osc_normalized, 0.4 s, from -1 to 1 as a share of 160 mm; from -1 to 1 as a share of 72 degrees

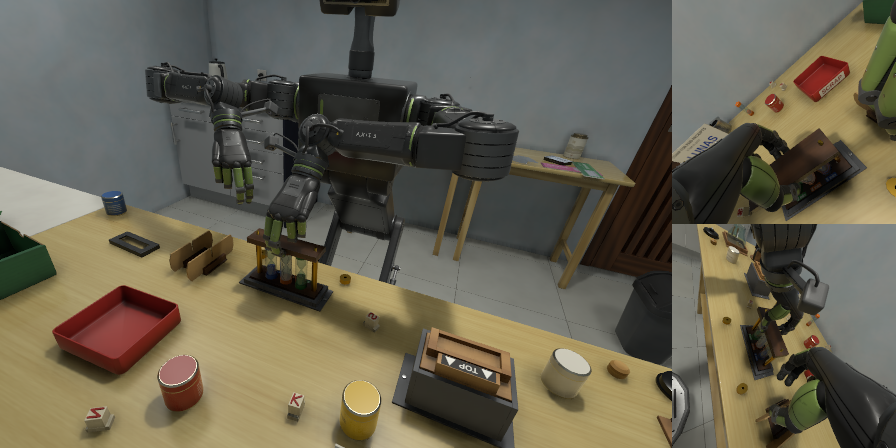R 352 -148 163, 0 0 -100, 74 67 0, 35, tips 15 22 125, 24 72 125, 6 72 126, -10 41 66, -21 40 59. L 426 2 115, -2 1 -100, -100 6 2, 38, tips 15 -19 124, 24 -72 125, 6 -72 125, -10 -40 62, -21 -40 56. Base. Camera 913 278 466, -83 -29 -48, -37 93 7

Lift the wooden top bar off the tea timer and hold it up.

[0.000, 0.000, 0.000, 0.000, 0.000, 0.000, 0.28, 0.000, 0.000, 0.000, 0.000, 0.000, 0.000, 0.000, 0.000, 0.000, 0.000, 0.000, 0.000, 0.000, 0.000, 0.000, 0.002, -0.003, 0.139, 0.000, 0.000, 0.000, 0.52, -0.006, 0.002, 0.000, 0.000, 0.000, 0.000, 0.000, 0.000, 0.000, 0.001, -0.005, -0.028, -0.004, -0.005, -0.023, 0.000, 0.000, 0.000]
